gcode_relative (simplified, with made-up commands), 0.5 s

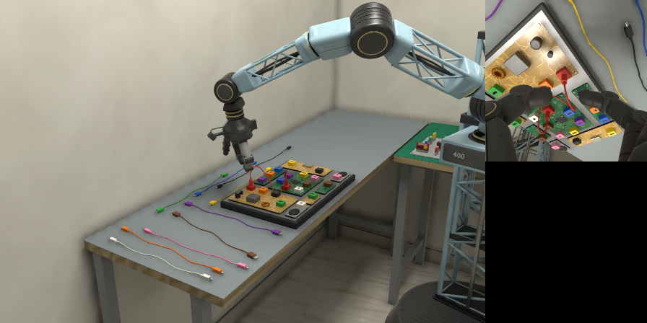R 584 -593 123, -15 4 -99, -41 -91 3, 33, tips 0 -30 158, 30 125 157, 0 27 160, -30 125 156. Base. Camera 1614 588 739, -61 -71 -36, -75 66 -3

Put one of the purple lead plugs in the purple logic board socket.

G91 G1 X-22.4 Y-8.9 Z0.2 A0.1 B-0.1 C-0.8 S33.1
M100 (base) 11.6 0.1 1.4
